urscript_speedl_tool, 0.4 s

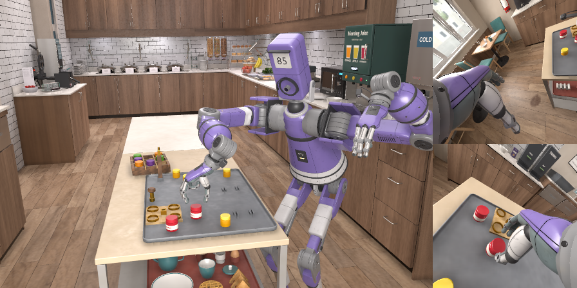R -83 554 1250, 0 100 0, -100 0 4, 51, tips 15 14 125, 24 80 125, 6 81 126, -10 40 66. L 457 332 1119, 0 100 0, 65 0 76, 96, tips 15 12 123, 21 -106 124, 4 -106 125, -13 -107 122. Base. Camera 632, 0 27 96, 100 2 0

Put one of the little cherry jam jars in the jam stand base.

speedl(in_tool([0.001, 0.002, 0.059, 0.00, 0.00, 0.00]), a=5) # right
rq_move(145) # right
set_thumb([0.000, 0.013, 0.000]) # right
set_index([0.000, -0.013, 0.000]) # right
set_middle([0.000, -0.015, 0.000]) # right
set_ring([0.000, 0.000, 0.000]) # right
speedl(in_tool([0.000, 0.000, 0.000, 0.00, 0.00, 0.00]), a=5) # left
rq_move(0) # left
set_thumb([0.000, 0.000, 0.000]) # left
set_index([0.000, 0.000, 0.000]) # left
set_middle([0.000, 0.000, 0.000]) # left
set_ring([0.000, 0.000, 0.000]) # left
set_base([0.000, 0.000, 0.000])
